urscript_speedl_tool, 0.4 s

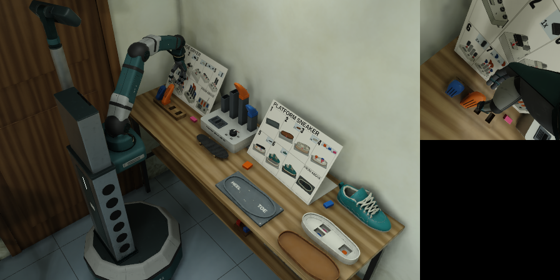R -228 1226 1931, -46 80 -39, 61 60 52, 46, tips 15 16 125, 21 78 126, 4 77 125. Base. Camera 1370, -1 66 76, 100 2 0

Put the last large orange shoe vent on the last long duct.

speedl(in_tool([0.003, 0.000, 0.129, 0.00, 0.00, 0.00]), a=5)
rq_move(133)
set_thumb([0.000, 0.000, 0.000])
set_index([0.000, 0.000, 0.000])
set_middle([0.000, 0.000, 0.000])
set_base([0.000, 0.000, 0.000])
